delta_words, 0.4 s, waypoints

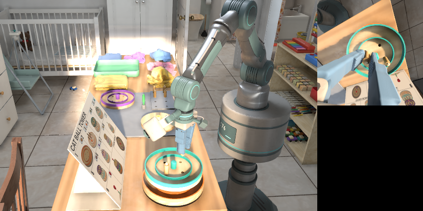R 92 666 902, 0 100 1, -61 1 -79, 16. Base. Camera 823, 0 47 88, 100 -1 0

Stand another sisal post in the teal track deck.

R left 1 down 32 near 46 tipnear 1 close 5 B500500500
